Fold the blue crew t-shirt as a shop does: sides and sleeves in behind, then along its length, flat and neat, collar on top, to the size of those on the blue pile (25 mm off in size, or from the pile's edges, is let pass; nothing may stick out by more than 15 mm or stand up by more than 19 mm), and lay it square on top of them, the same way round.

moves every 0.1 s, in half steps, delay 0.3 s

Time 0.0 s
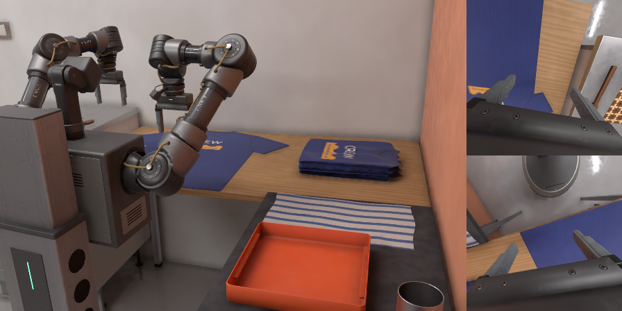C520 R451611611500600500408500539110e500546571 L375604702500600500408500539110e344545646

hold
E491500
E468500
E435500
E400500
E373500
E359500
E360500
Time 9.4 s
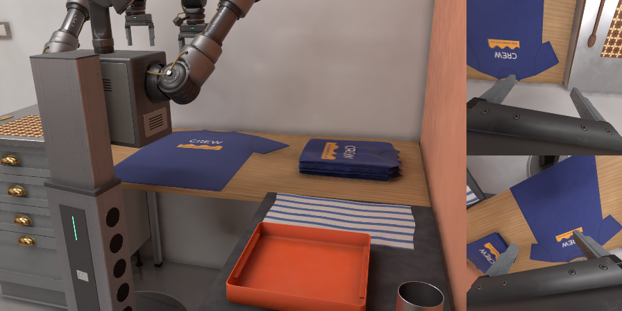C520 R467561667500600500411500546110e513496624 L399554764500600500411500546110e363495710

B500501483
B500501483
B500501484
B501501485
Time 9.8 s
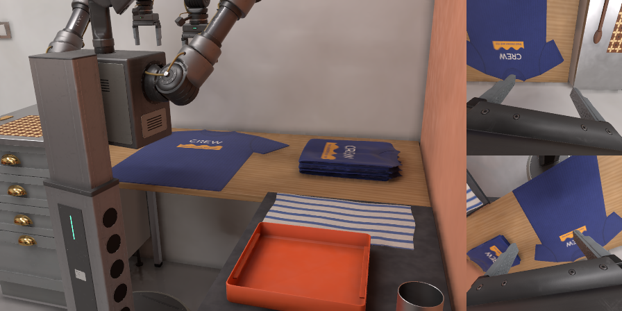C520 R470561662500600500414500551110e513496618 L407554763500600500414500551110e368495712

B500501486
B500501487
B500501489
B500501490
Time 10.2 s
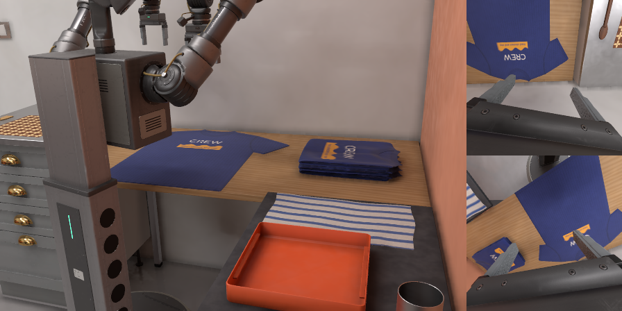C520 R472561659500600500416500554110e514496612 L414554762500600500416500555110e374495713

B500501490
B500501492
B500501494
B500501496
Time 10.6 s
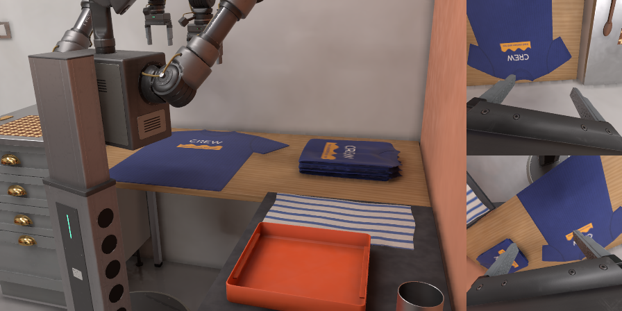C520 R474561656500600500418500557110e514496608 L420554761500600500418500558110e377495713

B500501498
hold
hold
hold
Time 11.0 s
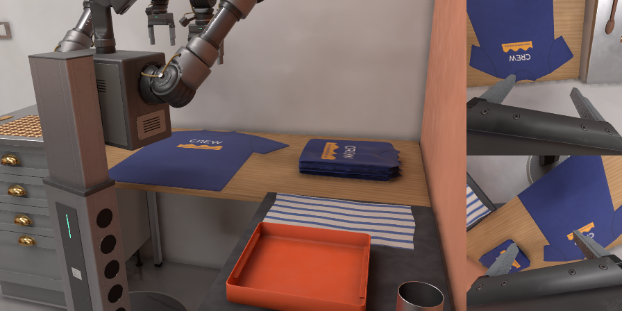C520 R475561655500600500419500559110e514496606 L422554761500600500419500559110e379495713

B500500500
hold
hold
hold
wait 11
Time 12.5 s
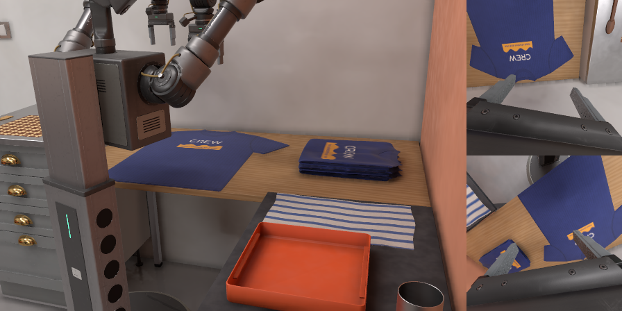C520 R475561655500600500419500559110e514496605 L422554761500600500419500559110e380495713

E504501
E518502
E542503
E572505
E601507
E628509
E649510
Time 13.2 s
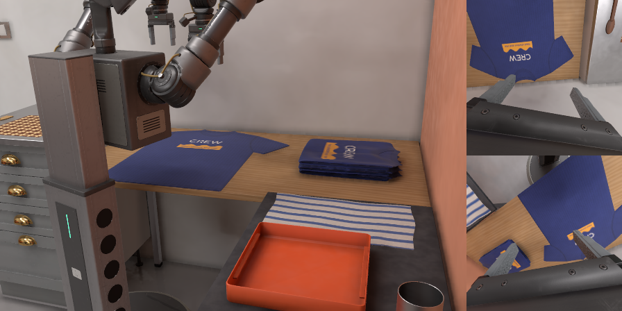C520 R475561655500600500419500559110e514496605 L422554761500600500419500559110e380495713

E663511
E671512
E671512
E665512
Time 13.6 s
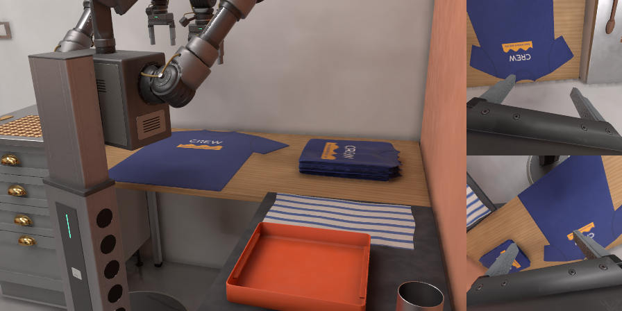C520 R475561655500600500419500559110e514496605 L422554761500600500419500559110e380495713

E652511
E632509
E608507
E578505
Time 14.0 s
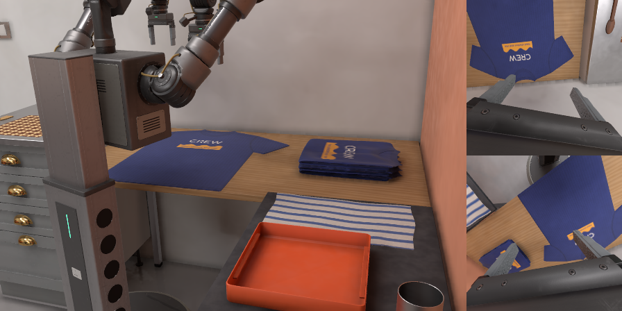C520 R475561655500600500419500559110e514496605 L422554761500600500419500559110e380495713

E546503
hold
hold
hold
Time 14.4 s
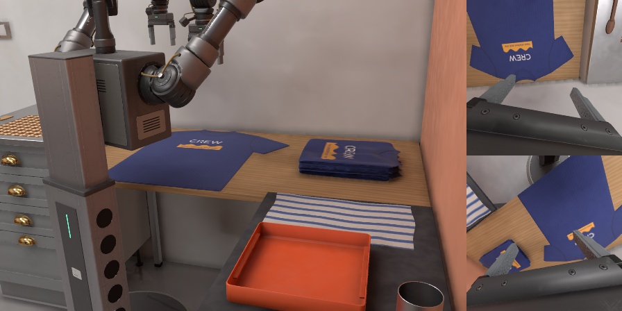C520 R475561655500600500419500559110e514496605 L422554761500600500419500559110e380495713

hold
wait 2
B499500500
B490500500
B475500500
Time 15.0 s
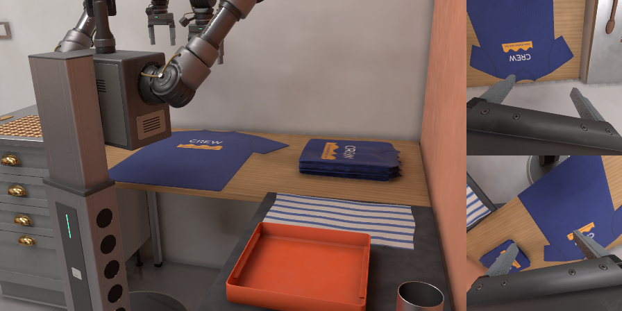C520 R475561655500600500419500559110e514496605 L422554761500600500419500559110e380495713

B462500503
B460500505
B467499505
B483499504
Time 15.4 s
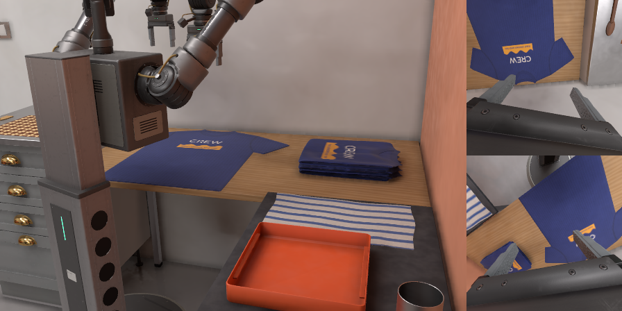C520 R473562650500600499420500559110e511496601 L421556757499600499420500560110e378496710

B497500497
B506499482
B508499466
L504496493 B510499453
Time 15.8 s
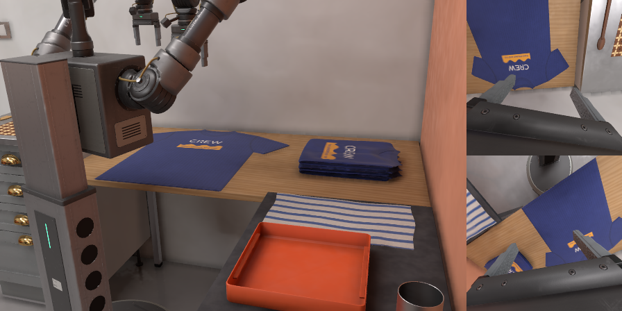C520 R463560640501600501419500558110e504496591 L410553745501600501419500559110e368495699

R499496486 L501492486 B512499444
L501496492 B514499436
B516498429
L506504506 B518498423
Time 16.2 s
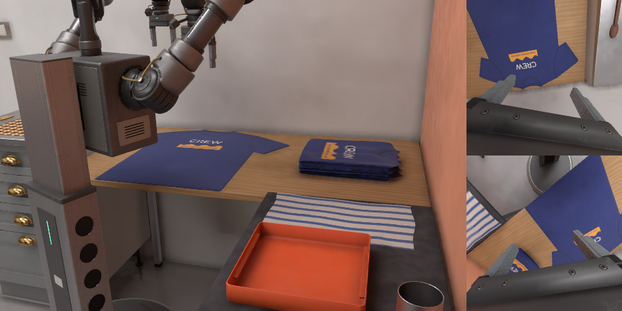C520 R472561633500600500427500568110e505496580 L432554744500600500427500568110e385495703

R504502500 B519498423
B519498422
B518498422
B516498428
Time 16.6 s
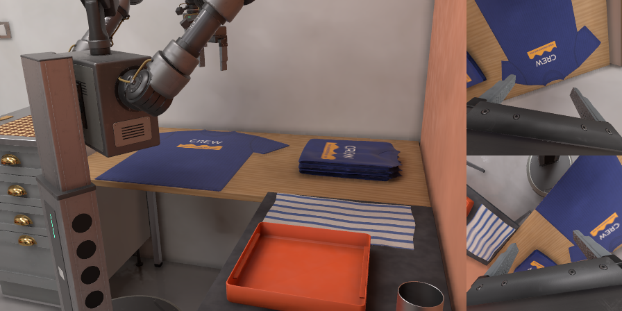C520 R483561621500600500441500580110e505496564 L465555738500600500441500581110e406496705

B515498435
B513499444
L497500503 B511499453
L496500501 B509499464
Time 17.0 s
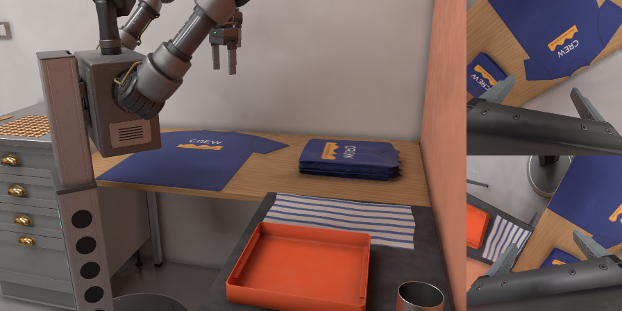C520 R493561600500600500462500593110e500496538 L504554718500600500462500593110e443496700

R496498502 B506499475
L496498502 B502499489
L495498504 B500499488
R495498504 B500499474
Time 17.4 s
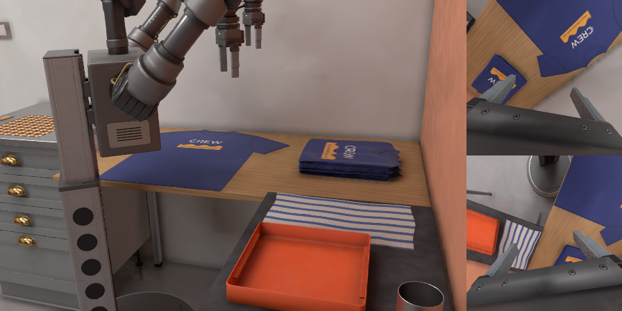C520 R495561591500600500472500596110e496496529 L519554707500600500472500596110e455496697

L499500498 B500499457
R503502492 B500499451
B500499458
R501500497 B500499475
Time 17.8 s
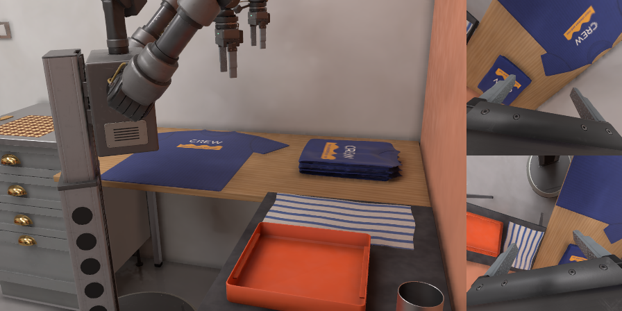C520 R494561587500600500478500597110e493496525 L524554702500600500478500598110e460495694

hold
L495500513
hold
hold
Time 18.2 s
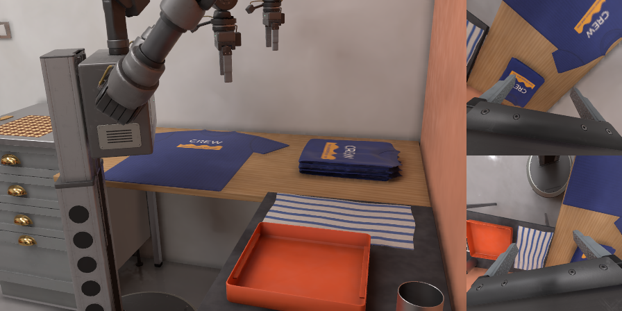C520 R493561576500600500488500599110e483496514 L534554686500600501488499599110e470496686

hold
hold
hold
hold
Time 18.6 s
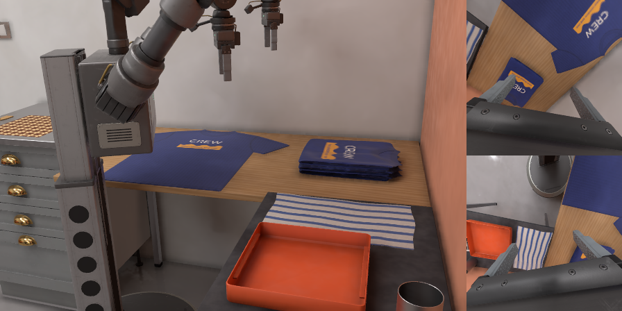C520 R493561577500600500487500599110e483496515 L533554688500600500488500599110e470495687

hold
R500500500
B500500500
R500502500500506500500 L498502501500502500500
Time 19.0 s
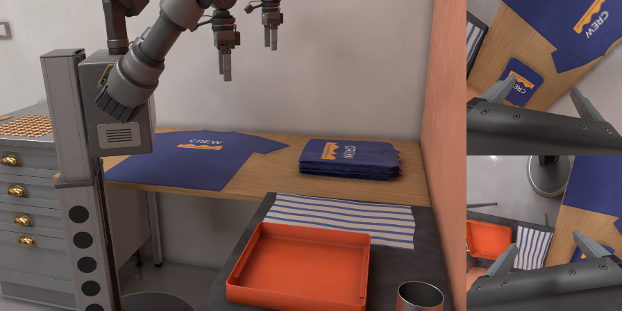C520 R492561577500600500487500599110e483496515 L533554688500600500488500599110e470495687

R499506503500510500500e493494500 L496506505500504500500
R498510508500516500500e486488500 L494512509500506500500e492496513
R498512508500522500497e485488503 L492514510499508503497e490494514
R497516509500528500500e489488505 L491518508499512503500e491496518
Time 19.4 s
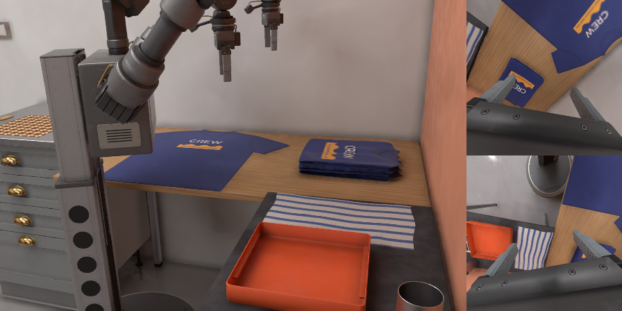C520 R492561577500600500490500600110e483496515 L533555688500600500489500599110e470495687

R500520510500534500497e490490507 L492520510499514503496e490498524
R499522513500536500500e491492508 L492522513499514503500
R499522513502536499500e492492510 L490524517501514502500
R497522514502536499500e501498509 L488524515501514502500
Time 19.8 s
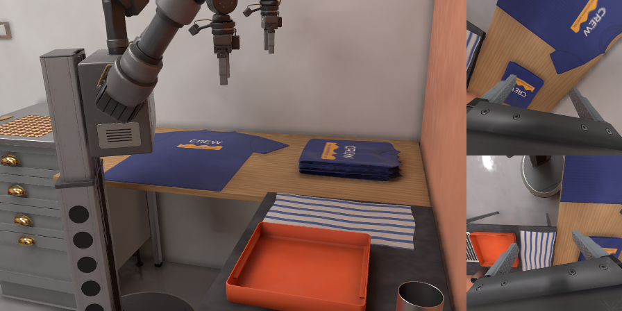C520 R492565579500600500510500599106e480493516 L532559690498600500497500600106e468495692

R498522511500538500497 L487522513499514503497
R498522511500538500500 L490524514499514503500
R499522513500538500500 L492524513499514503500
R499522513500536500500 L490524514499514503500
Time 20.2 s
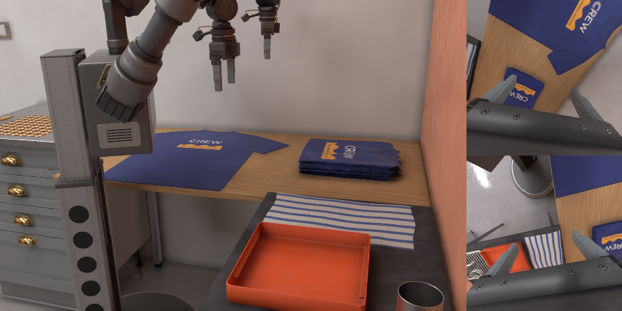C520 R492569582501600500533500594103e480492518 L530563693497600501506500600103e467495696

R498522511500538500497 L488524515501516502497
R496522512500538500500 L488524515501516502500
R496522512500538500500 L490522514501514502500
R498522511500536500500 L491524516499514503500
